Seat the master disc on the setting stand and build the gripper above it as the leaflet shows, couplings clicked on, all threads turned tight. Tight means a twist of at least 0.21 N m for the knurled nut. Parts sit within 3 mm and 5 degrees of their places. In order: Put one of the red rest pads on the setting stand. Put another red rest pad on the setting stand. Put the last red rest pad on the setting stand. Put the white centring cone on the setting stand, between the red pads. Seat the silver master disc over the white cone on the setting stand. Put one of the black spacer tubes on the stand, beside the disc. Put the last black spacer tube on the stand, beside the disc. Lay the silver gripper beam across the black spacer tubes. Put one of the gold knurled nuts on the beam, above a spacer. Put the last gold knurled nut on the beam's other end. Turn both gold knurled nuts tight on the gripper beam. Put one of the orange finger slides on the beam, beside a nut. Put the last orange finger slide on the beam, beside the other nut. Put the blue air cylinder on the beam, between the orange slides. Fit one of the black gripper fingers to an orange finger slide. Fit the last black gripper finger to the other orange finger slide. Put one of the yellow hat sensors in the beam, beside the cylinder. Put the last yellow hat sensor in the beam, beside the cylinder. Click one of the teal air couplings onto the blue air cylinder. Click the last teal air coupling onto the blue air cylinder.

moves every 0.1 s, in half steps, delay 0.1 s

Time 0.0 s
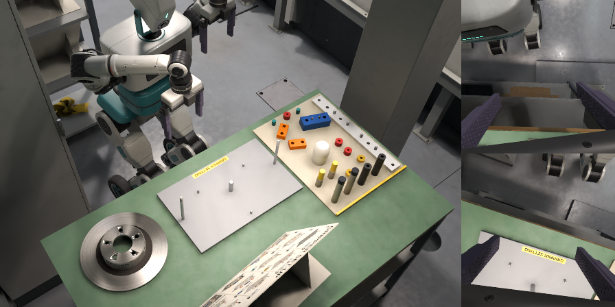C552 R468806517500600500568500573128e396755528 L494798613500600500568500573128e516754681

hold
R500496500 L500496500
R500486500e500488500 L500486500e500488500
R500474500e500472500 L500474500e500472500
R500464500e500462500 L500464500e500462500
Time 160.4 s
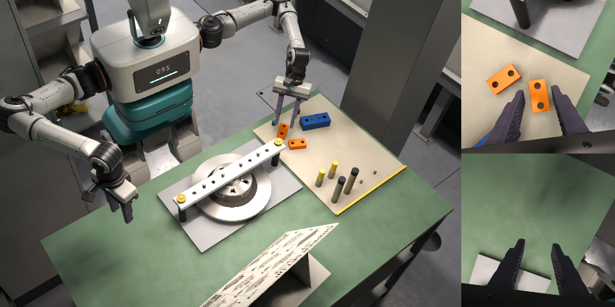C552 R431804430500600500423500563045e365741466 L557841550490594468404500529045e550774645

hold
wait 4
R500502500
hold
hold
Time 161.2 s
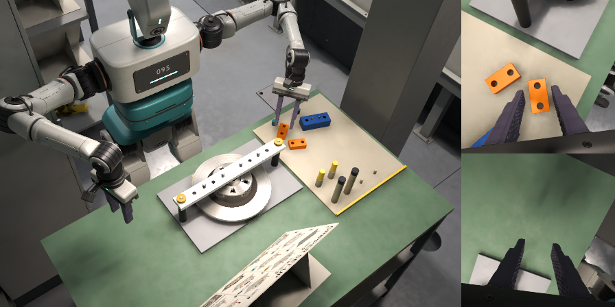C552 R431804430500600500423500563045e365741466 L557841550490594468404500529045e550774646

hold
L502522500
L502542500
L500544500
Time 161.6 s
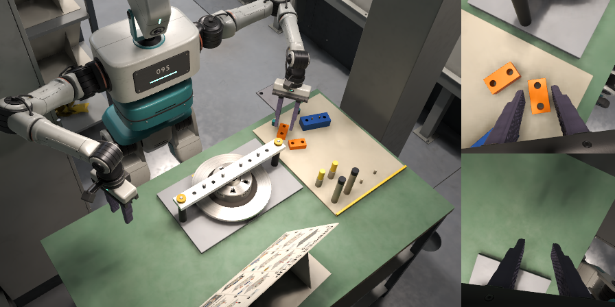C552 R431804430500600500423500563045e365741466 L557844550490594468404500529045e550774645

L500534502
L500518502
hold
hold
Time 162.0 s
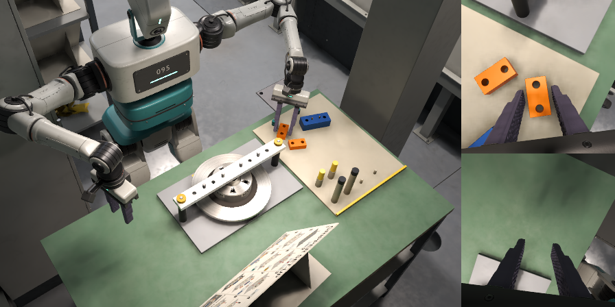C552 R431804430500600500423500563045e365741466 L557850550490594468404500529045e550775645

L500500500500498500460
L500500500500498500460
L500500500500500500460
hold
hold
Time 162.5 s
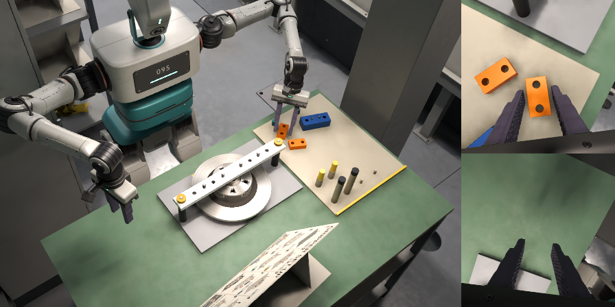C552 R431804430500600500423500563045e365741466 L557850550490594468404500528045e550775645

L500500500500500500490
L500498500500500500490
L500486500500500500490
L498470496500502500500
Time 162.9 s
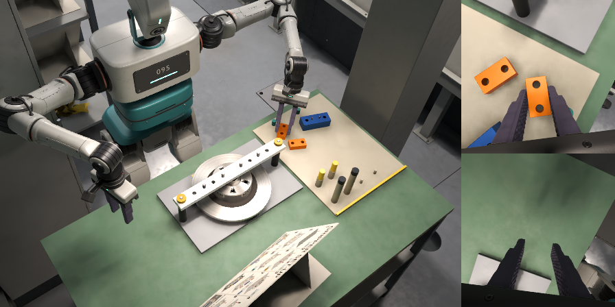C552 R431804430500600500423500563045e365741466 L557850550490594468404499529033e550775645

L485450487500508500500
L469438473500512500500
L450442454500514500500
L433454439500516500500
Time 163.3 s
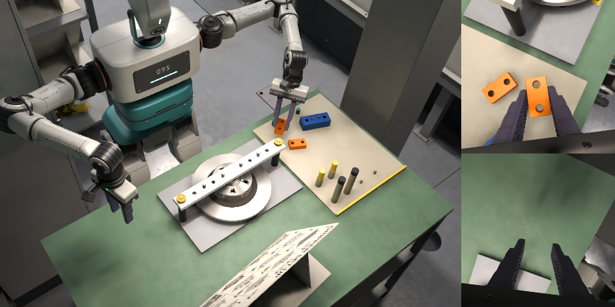C552 R431804430500600500423500563045e365741466 L551837544488594468407500536033e553775641

Re500500500 L425464431500516500500e539498428
L423468431498514500500e537492420
L425466429498514500500e532488413
L425468429500514502500
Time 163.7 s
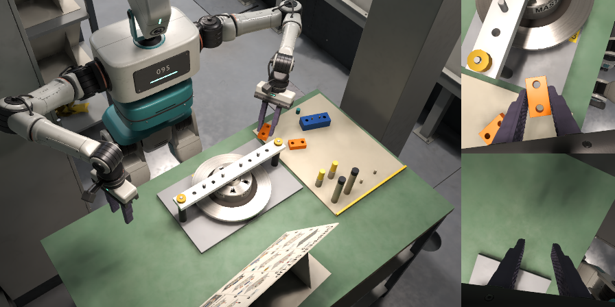C552 R431804430500600500423500563045e365741466 L536831531485594470411500545033e559774628

L427468429500514502500
L429468427498514500500
L431468425498514500500
L433468423498514500500
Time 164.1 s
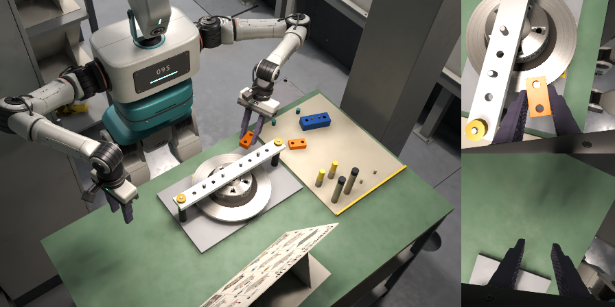C552 R431804430500600500423500563045e365741466 L520824515482594472416500554033e564771605

L435468421498514502500e488474394
L437468421498514502500
L441468418498514500500
R500500500 L440468416498514500500
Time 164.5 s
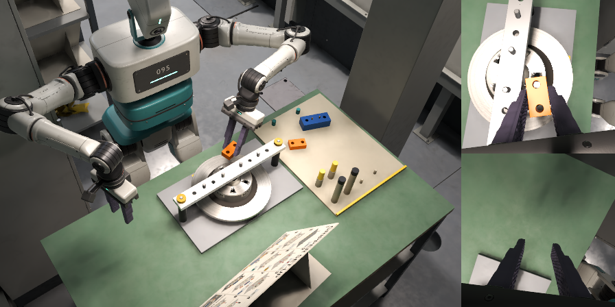C552 R431804430500600500423500563045e365741466 L506817498478594474422499563033e562766581

L442466414498514500500
L444466414498514500500
L446468414498514500500
L446472416498514500500
